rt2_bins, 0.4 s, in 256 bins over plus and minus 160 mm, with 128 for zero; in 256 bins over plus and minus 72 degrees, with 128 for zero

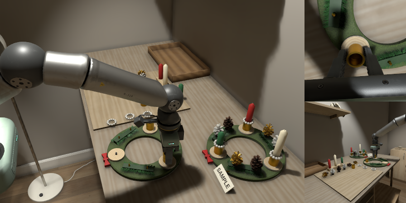R 624 -207 934, 0 0 -100, 23 97 0, 33. Camera 387 -767 1572, 26 78 -57, 94 -33 -1

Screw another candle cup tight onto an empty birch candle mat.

0 128 128 128 128 128 128 196
